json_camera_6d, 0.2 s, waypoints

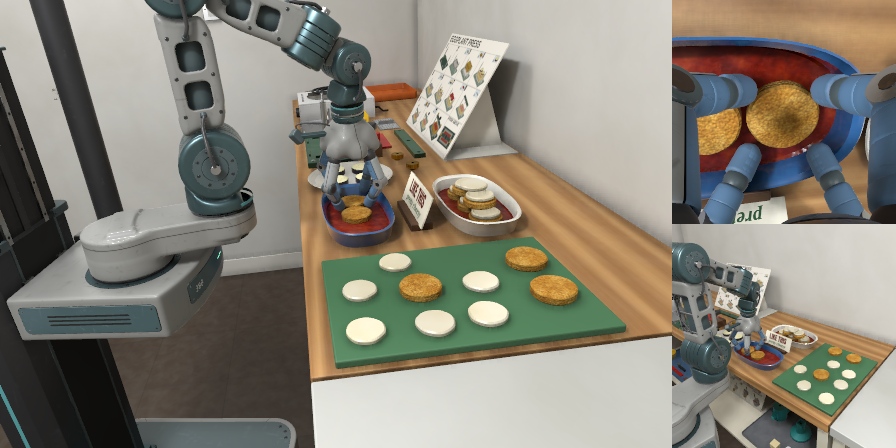R 32 -60 974, 7 83 56, 61 -47 63, 60, tips 0 -39 157, 39 0 157, 0 40 157, -40 0 157. Base. Camera 390, -8 -91 -42
{"arm": {"position": [0.032, -0.060, 0.974], "rotation": [-0.786, -0.300, 0.541, 0.615, -0.472, 0.632], "gripper": 0.060, "thumb": [0.000, -0.039, 0.157], "index": [0.039, 0.000, 0.157], "middle": [0.000, 0.040, 0.157], "ring": [-0.040, 0.000, 0.157]}, "base": [0.000, 0.000, 0.000]}

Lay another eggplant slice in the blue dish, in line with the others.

{"arm": {"position": [0.032, -0.080, 0.954], "rotation": [-0.785, -0.300, 0.541, 0.615, -0.472, 0.631], "gripper": 0.072, "thumb": [0.000, -0.045, 0.157], "index": [0.045, 0.000, 0.157], "middle": [0.000, 0.046, 0.157], "ring": [-0.045, 0.000, 0.157]}, "base": [0.000, 0.000, 0.000]}
